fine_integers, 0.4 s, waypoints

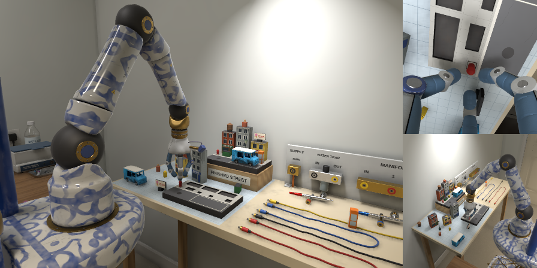R 454 53 871, 4 4 -100, -97 23 -3, 27, tips 0 -22 147, 18 11 147, -18 11 147. Base. Camera -205 -575 1206, 77 61 -19, 62 -78 1
45406,5342,87124,-19090,24219,70,2661,0,-2162,14713,1825,1061,14704,-1837,1052,14706,0,0,0

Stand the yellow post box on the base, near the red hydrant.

46611,7921,90126,-15636,26758,-37,2730,0,-2193,14714,1859,1098,14703,-1877,1063,14705,4,16,0
